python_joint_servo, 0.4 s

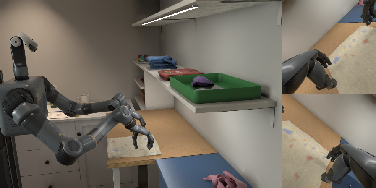R joints 39 27 -47 96 16 -80 59, 629 -58 884, 0 1 -100, 100 -4 0, 49, tips 17 14 124, 26 79 125, 6 80 125, -15 79 121. L joints 27 39 -30 101 30 -70 29, 635 198 883, -1 1 -100, -98 19 1, 47, tips 17 -14 124, 26 -78 125, 6 -79 125, -15 -79 121. Torso joints 656. Base. Camera 420 -1340 1463, 16 96 -22, 98 -17 -4
right.servo_j([0.678, 0.472, -0.827, 1.677, 0.278, -1.399, 1.037])
right.gripper.move(0.049)
right.move_thumb(0.017, 0.014, 0.124)
right.move_index(0.026, 0.079, 0.125)
right.move_middle(0.006, 0.080, 0.125)
right.move_ring(-0.015, 0.079, 0.121)
left.servo_j([0.475, 0.680, -0.525, 1.765, 0.531, -1.228, 0.515])
left.gripper.move(0.047)
left.move_thumb(0.017, -0.014, 0.124)
left.move_index(0.026, -0.078, 0.125)
left.move_middle(0.006, -0.079, 0.125)
left.move_ring(-0.015, -0.079, 0.121)
torso.move(0.656)
base.move(0.000, 0.000, 0.000)

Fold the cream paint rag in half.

right.servo_j([0.621, 0.506, -0.823, 1.800, 0.256, -1.457, 1.045])
right.gripper.move(0.046)
right.move_thumb(0.017, 0.016, 0.124)
right.move_index(0.026, 0.078, 0.125)
right.move_middle(0.006, 0.078, 0.125)
right.move_ring(-0.016, 0.079, 0.121)
left.servo_j([0.391, 0.701, -0.503, 1.892, 0.447, -1.299, 0.626])
left.gripper.move(0.046)
left.move_thumb(0.017, -0.015, 0.124)
left.move_middle(0.006, -0.078, 0.125)
left.move_ring(-0.015, -0.078, 0.121)
